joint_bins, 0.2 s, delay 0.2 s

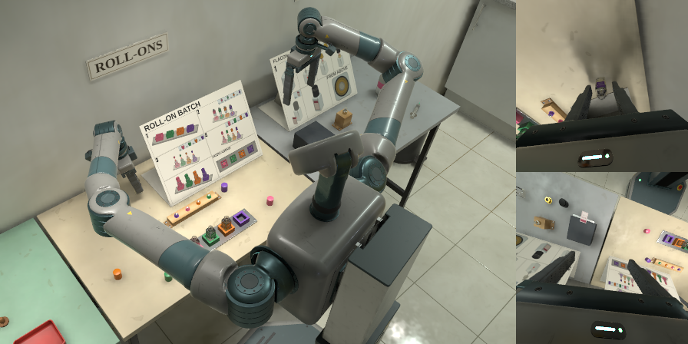R joints 132 75 -105 110 -71 111 -143, 454 -484 1117, 0 -1 -100, 0 100 -1, 128. L joints 86 9 -93 52 -78 81 107, 746 15 845, -9 -20 -97, 91 -40 0, 50. Torso joints 645. Base. Camera -239 694 2137, 40 -56 -72, -78 -63 6

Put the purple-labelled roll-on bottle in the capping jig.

128 128 128 128 128 128 128 255 128 128 128 127 128 128 127 99 128 128 128 128
